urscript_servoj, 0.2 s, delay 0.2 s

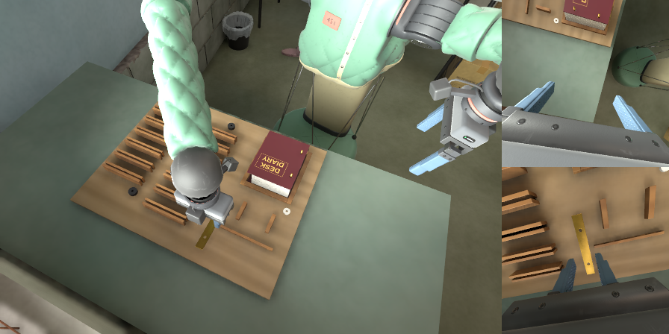R joints 112 10 -120 69 119 -75 39, 931 50 904, 0 0 -100, -18 98 0, 37. L joints 129 71 -106 120 -62 90 -30, 605 356 1074, 5 -24 -97, -98 -19 0, 110. Torso joints 494. Base. Camera 1087 260 1530, -45 -29 -85, -57 82 2
servoj([1.9486, 0.1729, -2.0858, 1.2004, 2.0846, -1.3143, 0.6837]) # right
rq_move(169) # right
servoj([2.2543, 1.2453, -1.8560, 2.0885, -1.0902, 1.5656, -0.5221]) # left
rq_move(0) # left
set_torso([0.494])
set_base([0.000, 0.000, 0.0000])

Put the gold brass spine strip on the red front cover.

servoj([1.9344, 0.1681, -2.0855, 1.1899, 2.0761, -1.3089, 0.6805]) # right
servoj([2.2534, 1.2448, -1.8565, 2.0878, -1.0906, 1.5652, -0.5227]) # left
set_base([0.000, 0.000, 0.0001])
